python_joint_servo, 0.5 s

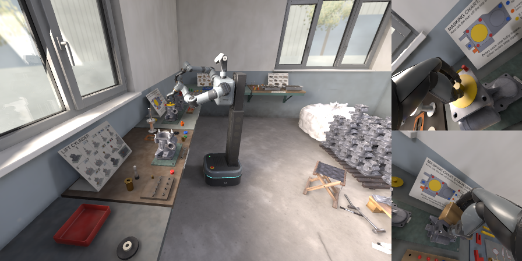R joints 31 106 -9 126 83 -79 62, 519 -361 379, 0 -1 -100, 94 -34 0, 42, tips 16 14 124, 26 73 124, 6 73 124, -15 73 120. L joints 66 22 -60 95 32 -87 67, 609 -93 208, 5 1 -100, -99 16 -5, 14, tips 17 -29 123, 25 -61 124, 6 -60 124, -14 -42 57. Torso joints 652. Base. Camera 397 1685 722, -3 -90 -44, -100 4 -1
right.servo_j([0.532, 1.848, -0.164, 2.193, 1.443, -1.377, 1.084])
right.gripper.move(0.042)
right.move_thumb(0.016, 0.014, 0.124)
right.move_index(0.026, 0.073, 0.124)
right.move_middle(0.006, 0.073, 0.124)
right.move_ring(-0.015, 0.073, 0.120)
left.servo_j([1.153, 0.381, -1.043, 1.660, 0.555, -1.513, 1.163])
left.gripper.move(0.014)
left.move_thumb(0.017, -0.029, 0.123)
left.move_index(0.025, -0.061, 0.124)
left.move_middle(0.006, -0.060, 0.124)
left.move_ring(-0.014, -0.042, 0.057)
torso.move(0.652)
base.move(0.000, 0.000, 0.000)

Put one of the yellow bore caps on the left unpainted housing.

right.servo_j([0.532, 1.848, -0.165, 2.194, 1.441, -1.377, 1.085])
right.gripper.move(0.027)
right.move_thumb(0.020, 0.049, 0.115)
right.move_index(0.024, 0.056, 0.120)
right.move_middle(0.006, 0.063, 0.121)
right.move_ring(-0.014, 0.069, 0.119)
left.servo_j([1.153, 0.378, -1.043, 1.656, 0.552, -1.511, 1.162])
left.gripper.move(0.023)
left.move_thumb(0.017, -0.025, 0.123)
left.move_index(0.025, -0.065, 0.124)
left.move_middle(0.006, -0.064, 0.125)
left.move_ring(-0.013, -0.042, 0.057)
